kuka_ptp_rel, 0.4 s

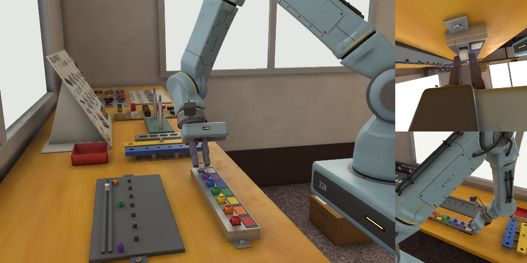R joints 38 43 7 115 21 61 11, 452 -120 44, 0 65 -76, -100 0 0, 13. Torso joints 450. Base. Camera 626 693 321, -20 -95 -24, -98 21 -1

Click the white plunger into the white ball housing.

PTP_REL {A1 -0.41, A2 0.90, A3 -0.27, A4 -0.06, A5 0.47, A6 -1.09, A7 0.18}
GRIP(9.2)
